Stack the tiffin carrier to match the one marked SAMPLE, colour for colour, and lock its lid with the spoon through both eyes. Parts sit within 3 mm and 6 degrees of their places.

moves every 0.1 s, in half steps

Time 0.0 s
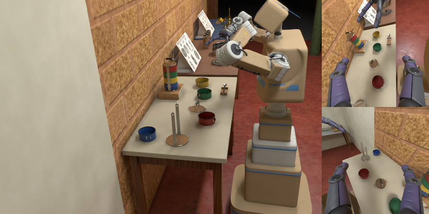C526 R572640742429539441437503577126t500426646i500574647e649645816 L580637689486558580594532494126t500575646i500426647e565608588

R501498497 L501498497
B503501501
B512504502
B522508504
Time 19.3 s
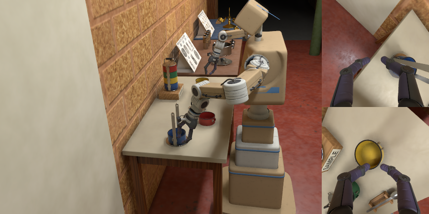C526 R572721835464593506585530543024t500479646i500520647e648642816 L505716594457590507456473586025t500521645i500480646e563636546

R505506509502506499500
hold
hold
hold
hold
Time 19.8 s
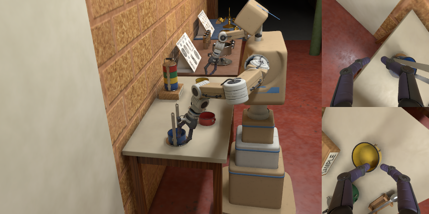C526 R573723836465593507586529541024t500479646i500520647e648643816 L505716593457590507456473586025t500521645i500480646e563636546

hold
R501494497
hold
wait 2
R502508499
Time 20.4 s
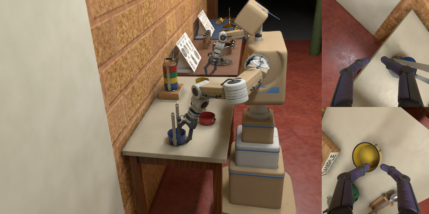C526 R573722836465593508586529541024t500479646i500520647e648643816 L505716593457590507456473586025t500521645i500480646e563636546

R499520503500502500500
R497538505
R496548508500504500500
R497550505
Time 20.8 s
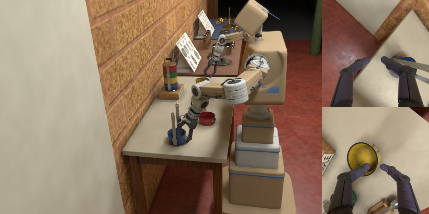C526 R572730837465593508587529540024t500479646i500520647e645647816 L505716593457590507456473586025t500521645i500480646e563636546

R499542503
R501532502
R502522499
R502510499
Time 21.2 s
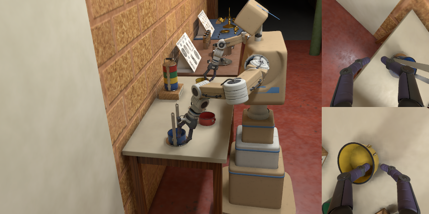C526 R572738838465593508587529539024t500479646i500520647e644651815 L505716593457590507456473586025t500521645i500480646e563636546

hold
hold
hold
Rt500505500i500494500
hold
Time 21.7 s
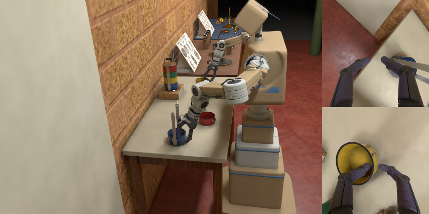C526 R571738838465593508587529539022t500480646i500519647e644651815 L505716593457590507456473586025t500521645i500480646e563636546

Rt500505500i500494500
Rt500505500i500494500
Rt500505500i500494500
Rt500505500i500494499
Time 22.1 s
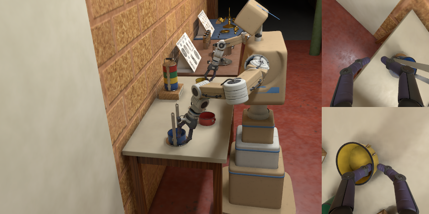C526 R571738838465593508587529539006t500488646i500510647e644651815 L505716593457590507456473586025t500521645i500480646e563636546

Rt500505500i500494499
Rt500505500i500494500
Rt500505500i500499500
Rt500508496i500488494
Rt500516491i500476485
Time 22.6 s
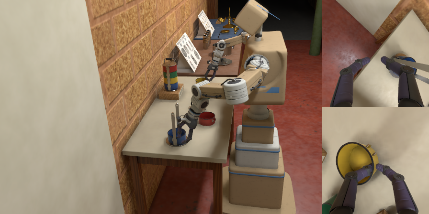C526 R571738838465593508587529539000t500492647i500508647e644651815 L505716593457590507456473586025t500521645i500480646e563636546

Rt500522486i500466477
Rt500521487i500468479
R501490497
R501478497t500521488
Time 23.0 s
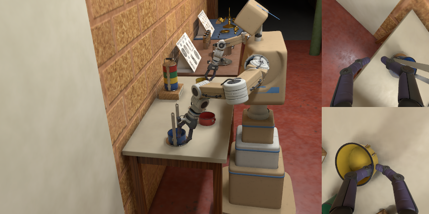C526 R572738838465593508587529539000t500493645i500506646e644651815 L505716594457590507456473586025t500521645i500480646e563636546

R497462492
R491446484
R477434470
R465430451
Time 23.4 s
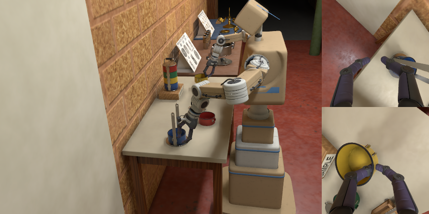C526 R568727833465593508587529539000t500493645i500506646e644648816 L505716593457590507456473586025t500521645i500480646e563636546

R454432437500502500500
R450436432e454512500
R450438432e443508500
R455444439e441500499
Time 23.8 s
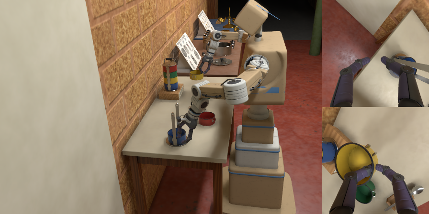C526 R558714820465593509588529539000t500493645i500506646e636650816 L505716593457590507456473586025t500521645i500480646e563636546

R461450445498500501500e442486498
R468458454e453472499
R476468466e466472499
R484476478500502500500e474480498
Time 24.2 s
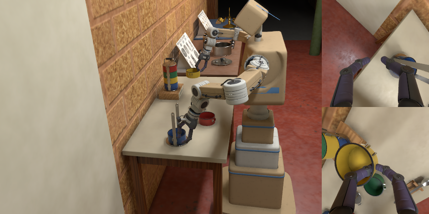C526 R552707812465593509588529538000t500493645i500506646e627645816 L505716593457590507456473586025t500521645i500480646e563636546

R493484485e480486498
hold
hold
hold
